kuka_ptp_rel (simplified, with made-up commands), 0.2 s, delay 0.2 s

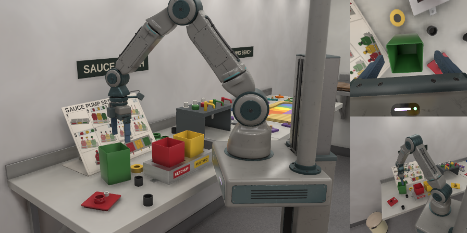R joints 12 29 -7 108 5 43 -55, 519 -149 178, 0 0 -100, -53 85 0, 110. Torso joints 569. Base. Camera 314 1077 564, 0 -97 -25, -100 1 -1

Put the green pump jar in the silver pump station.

PTP_REL {A1 -0.11, A2 0.58, A3 0.08, A4 -0.58, A5 0.02, A6 -0.02, A7 0.20}
